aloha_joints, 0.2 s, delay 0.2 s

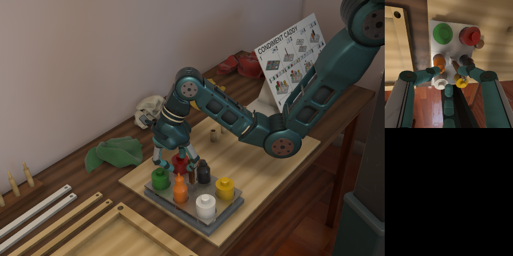R joints -63 21 110 12 -102 155, 266 364 172, 7 -17 -98, 2 -99 17, 42, tips 0 -29 152, 26 15 152, -25 14 152. Torso joints 738. Base. Camera -532 614 887, 76 -28 -59, -37 -93 -5
[-1.093, 0.362, 1.924, 0.202, -1.782, 2.711, 0.28, 0.000, -0.029, 0.152, 0.026, 0.015, 0.152, -0.025, 0.014, 0.152, 0.738, 0.000, 0.000, 0.000]

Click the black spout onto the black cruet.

[-0.852, 0.301, 2.071, 0.330, -1.898, 2.534, 0.30, 0.000, -0.030, 0.152, 0.026, 0.016, 0.152, -0.026, 0.015, 0.152, 0.738, 0.000, 0.000, 0.000]
